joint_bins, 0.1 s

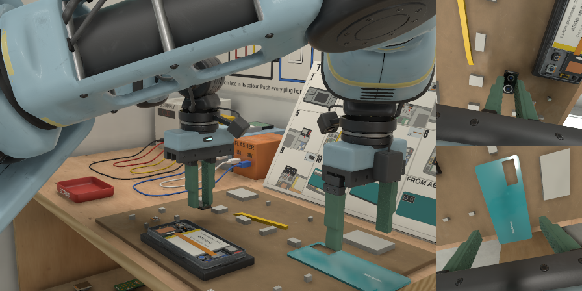R joints -20 124 39 96 110 -71 -50, 523 -404 869, -1 1 -100, 98 -22 -1, 92. L joints 123 -9 -92 62 -88 88 -33, 532 -109 850, 0 -1 -100, -97 23 0, 18. Torso joints 330. Base. Camera -87 -682 1122, 74 64 -21, 65 -76 0

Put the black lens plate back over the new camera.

124 131 128 129 128 132 131 213 129 128 129 138 128 128 138 30 128 128 128 128
